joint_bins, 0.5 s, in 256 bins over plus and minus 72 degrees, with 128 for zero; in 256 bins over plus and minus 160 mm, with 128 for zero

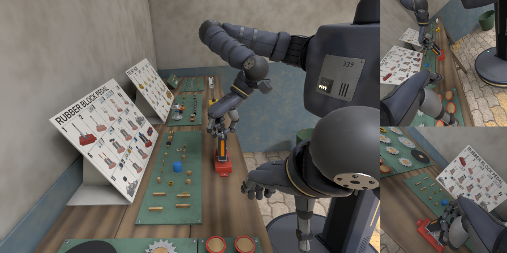R joints 108 29 -109 129 60 -84 112, 451 -71 119, 1 0 -100, 99 -14 1, 0, tips 13 35 106, 19 56 109, 6 44 64, -10 41 57, -21 40 52. L joints 53 48 -30 92 99 -102 -59, 496 266 140, 1 0 -100, 11 99 0, 96, tips 15 12 123, 21 -106 124, 4 -106 125, -13 -107 122, -28 -104 102. Torso joints 639. Base. Camera 708 494 447, -24 -87 -42, -95 30 -7

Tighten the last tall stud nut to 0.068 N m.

128 131 128 129 126 134 118 15 123 112 135 126 144 136 128 128 129 128 128 128 128 128 128 128 128 128 128 128 128 127 255 128 128 128 128 128 128 128 128 128 128 128 128 128 128 128 128 128 128 128
